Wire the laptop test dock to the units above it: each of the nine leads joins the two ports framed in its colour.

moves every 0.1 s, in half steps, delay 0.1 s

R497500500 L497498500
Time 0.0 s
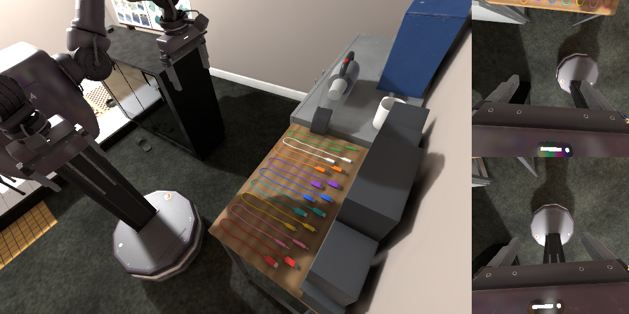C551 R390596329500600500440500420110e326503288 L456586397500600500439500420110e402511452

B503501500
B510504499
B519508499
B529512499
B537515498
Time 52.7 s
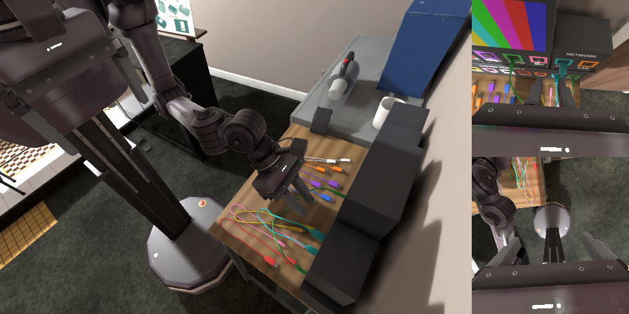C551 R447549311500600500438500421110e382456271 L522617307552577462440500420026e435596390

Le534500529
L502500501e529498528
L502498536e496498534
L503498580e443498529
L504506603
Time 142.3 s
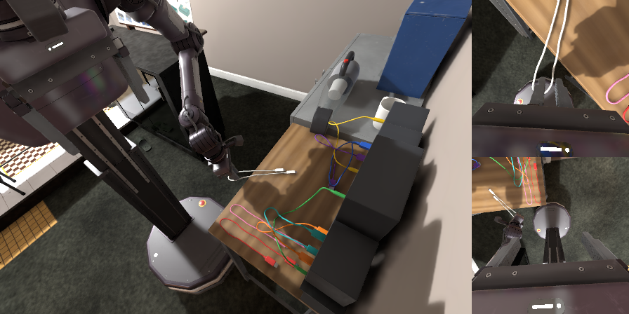C551 R447549311499600500438500421110e382456271 L475668365529596503510500401017e446577443

L512460501500506500500
L530454502500516500500
L547454503500524500500
L544464504500522500500
L532476503500516500500
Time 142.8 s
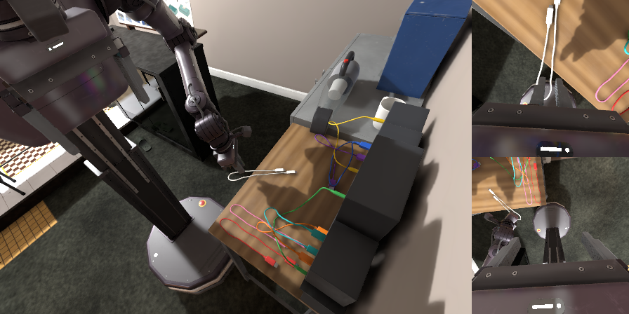C551 R447549311499600500438500421110e382456271 L483657365529596499497500400017e441575446

L516486501498510499500
hold
L498498499501500498500
hold
hold
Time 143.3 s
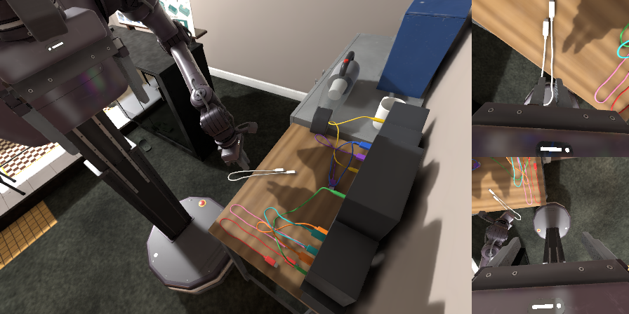C551 R447549311499600500438500422110e382456271 L486655365530595497491500400017e435575446

hold
hold
L522500503499506494483
L550502506500510490500e517500500
L573504507499514487500e523502499
L589504509496518485500e529498501
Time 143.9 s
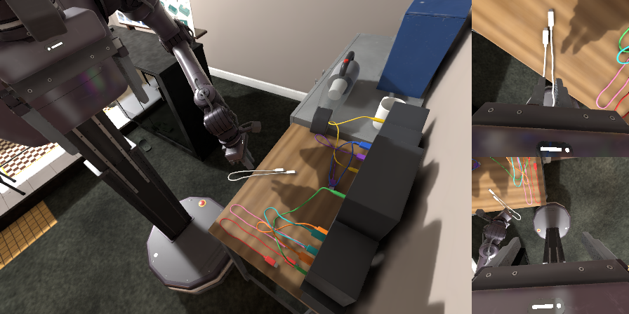C551 R447549311499600500438500421110e382456271 L492655366533594496487500401017e438575446

L594504509495520482500e533496501
L595504510495520482500e538494502
L596506509495520482500
L595508503494520484500
L592514498493518485500
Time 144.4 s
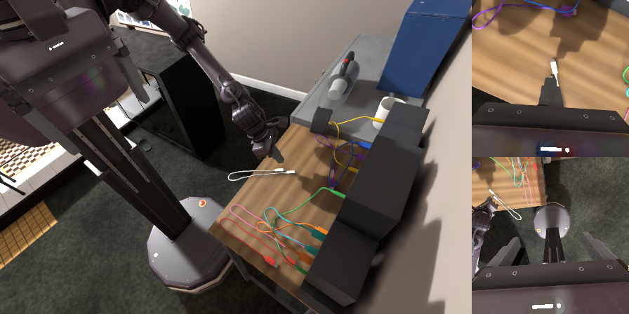C551 R447549311499600500438500422110e382456271 L519657368546588485469500405000e447574446

L587518495493516485500
L575520491495514487500
L561518489495512489500
L543516491497508493500
L529510493498504496500
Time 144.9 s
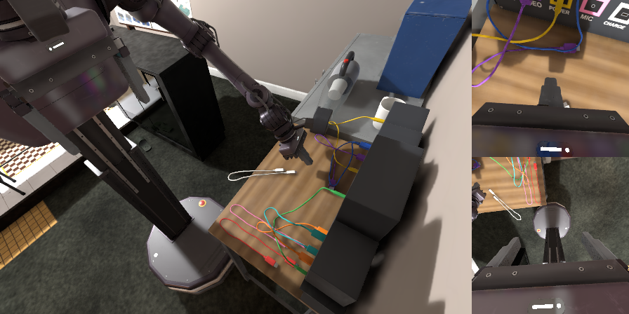C551 R447549311499600500438500421110e382456271 L542663367553580473455500411000e457577439

L512504496
L501500498
L497498500
hold
hold
hold
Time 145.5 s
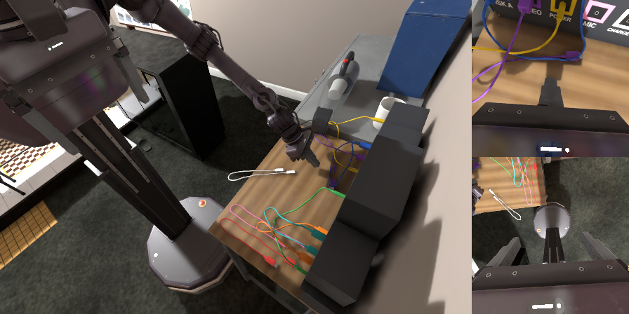C551 R447549311499600500438500421110e382456271 L546664366554579471453500412000e459578437

L515504496504498505500
L535508492508494513500
L544506482507492515500
L543504477503494510500
L539500476502498504500
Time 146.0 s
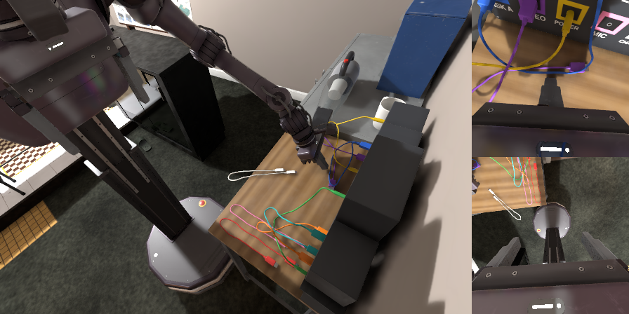C551 R447549311499600500438500422110e382456271 L554666363548584477457500410000e465581429

L533496477
L525496481
L516498487
L507502493
L502506497
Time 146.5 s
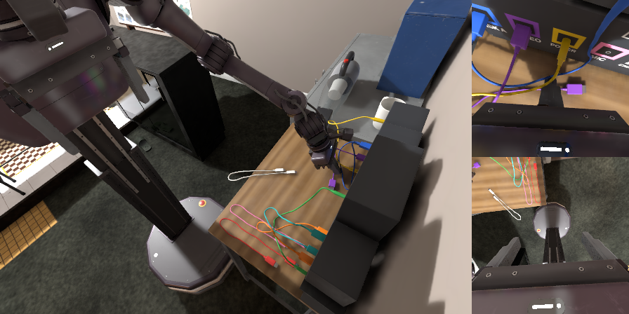C551 R447549311499600500438500421110e382456271 L562667358547585478457500410000e471582420

L497508500
L493504503
L483500507500504500500
L472498512500506500500
L462498515500508500500
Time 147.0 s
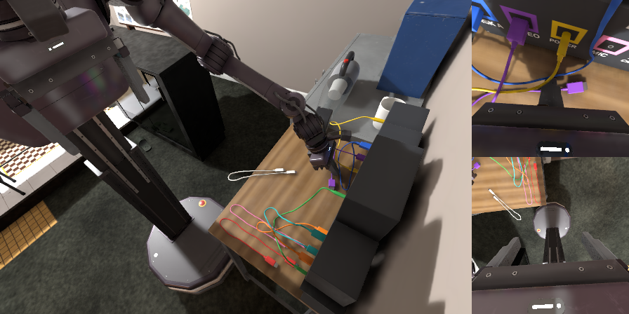C551 R447549311499600500438500422110e382456271 L560668359547585477456500410000e470583420

L454498517500510500500e486488537
L449498520500512500500
L448498522500512500500
L449498520500512500500
L449498520500512500500
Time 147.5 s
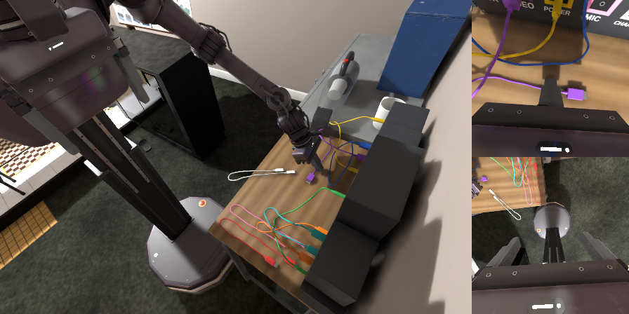C551 R447549311499600500438500421110e382456271 L548668365544585472447500415000e465579431

L455498519500512500500
L464496516498512499500
L481486506496516495500
L496474502496522492500
L502472501495528494500
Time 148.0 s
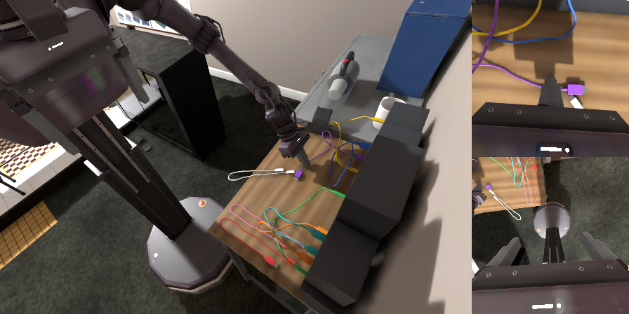C551 R447549311499600500438500421110e382456271 L539666368542584465435500424000e461574440

L501476498493530495530
L503480500493530495500
L502482501493530495500
L500482503493528495500
L500484503495526497500
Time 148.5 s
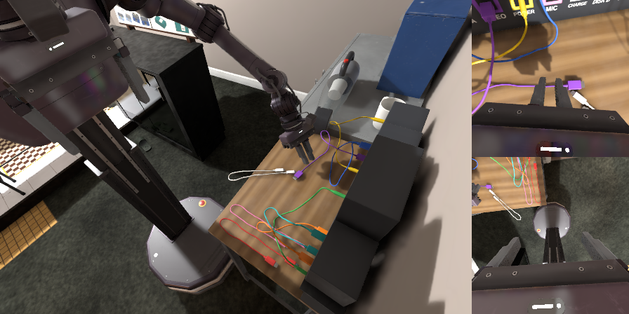C551 R447549311499600500438500421110e382456271 L540661369533579449416500445023e465568445

L500490500497518498500
L498496499498506499500
L496498499
hold
L496498499500498500493
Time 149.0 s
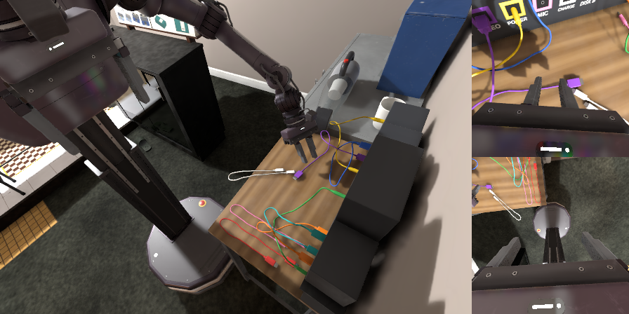C551 R447549311499600500438500421110e382456271 L540659369529578444411500454030e468565445

L486498500500486500500
L474498502500472500500
L469496503500464497500
L469496503500464497500
L470496501500464500500
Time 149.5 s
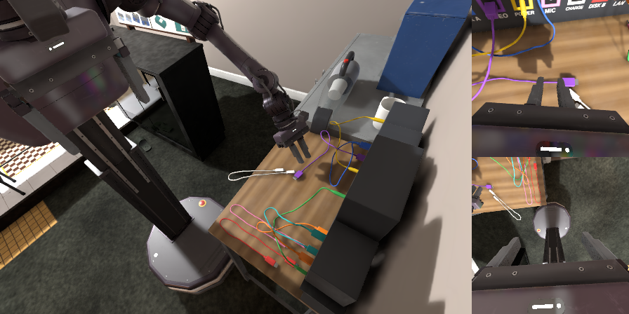C551 R447549311499600500438500421110e382456271 L535659369541577451423500436023e461567448

L473496500500464500500
L473498500498466499500
L471500499500466497500e463520494
L472500498501464498500
L473500496500464500500
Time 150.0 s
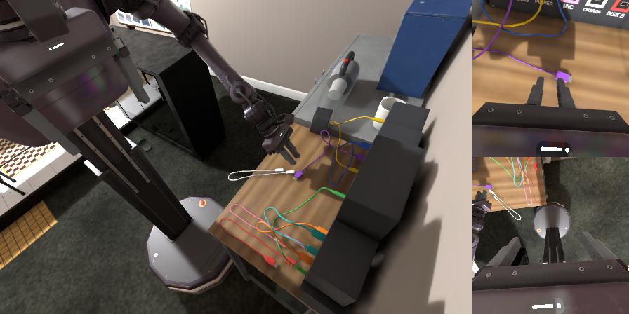C551 R447549311499600500438500422110e382456271 L528659369555577468449500414023e449571448

L475500494498466499500
L476502493500466497500
L478504490501466498500
L480506486500466500500
L484508481500466500500
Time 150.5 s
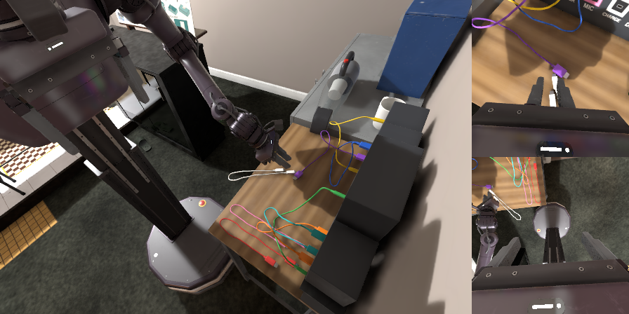C551 R447549311499600500438500421110e382456271 L522660367563577487480500402023e440580441

L488508479501470498500
L492506487501482498500
hold
hold
hold
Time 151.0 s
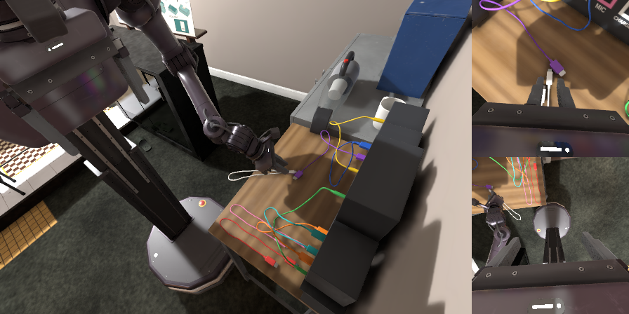C551 R447549311499600500438500422110e382456271 L520662364564577499498500400023e438587431

hold
L507504500500496500500
L513512499500494500500
L511518498500494500500
L507520500500496500500
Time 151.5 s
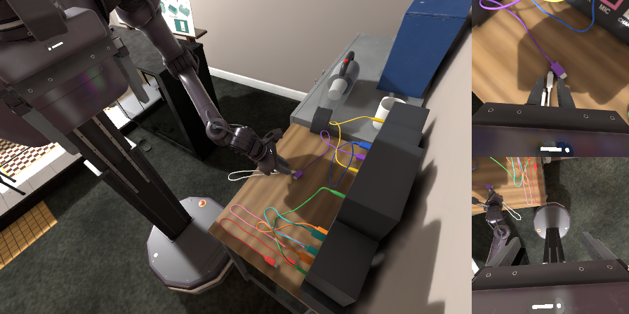C551 R447549311499600500438500422110e382456271 L522664364564577501501500400023e439588429

L504518501
L499514502500498500500
L497506500
hold
hold
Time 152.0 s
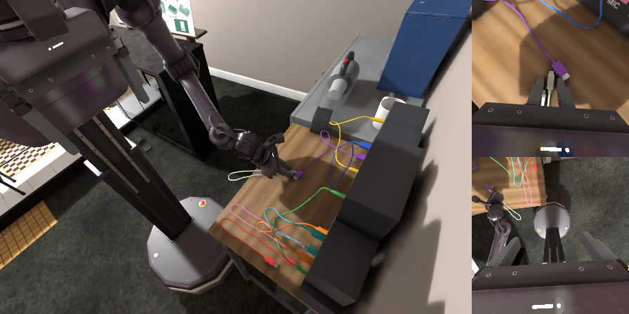C551 R447549311499600500438500421110e382456271 L523668364564577502503500400023e439589426

L498498499500500500477
hold
hold
hold
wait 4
L496476499500510500500
